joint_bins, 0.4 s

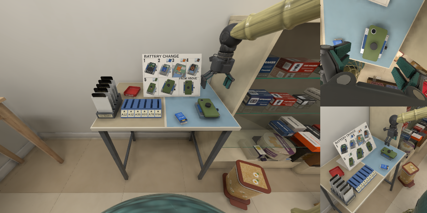R joints 168 31 7 111 -36 -65 25, 626 -364 176, 0 0 -100, -12 -99 0, 112. Torso joints 458. Base. Camera 135 -11 468, 77 -10 -63, -12 -99 0

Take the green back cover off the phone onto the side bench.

122 128 124 134 124 141 130 209 128 128 128 128
